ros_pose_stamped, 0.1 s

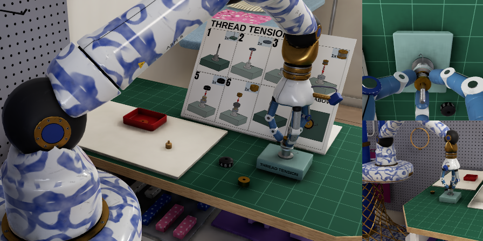R 590 -206 80, 0 0 -100, -87 49 0, 20, tips 0 -18 146, 16 9 147, -16 8 147. Base. Camera -349 -438 551, 80 43 -42, 49 -87 2
pose: {position: {x: 0.5901, y: -0.2064, z: 0.0796}, orientation: {x: -0.504, y: 0.864, z: -0.001, w: 0.001}}
gripper: {position: 0.0198}
thumb: {thumb_x: 0.0000, thumb_y: -0.0178, thumb_z: 0.1462}
index: {index_x: 0.0155, index_y: 0.0091, index_z: 0.1469}
middle: {middle_x: -0.0158, middle_y: 0.0084, middle_z: 0.1466}
base: {forward: 0.0000, left: 0.0000, turn_left: 0.000}

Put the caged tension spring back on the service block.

gripper: {position: 0.0276}
thumb: {thumb_x: 0.0000, thumb_y: -0.0234, thumb_z: 0.1463}
index: {index_x: 0.0201, index_y: 0.0115, index_z: 0.1469}
middle: {middle_x: -0.0207, middle_y: 0.0119, middle_z: 0.1466}
base: {forward: 0.0000, left: 0.0001, turn_left: 0.000}
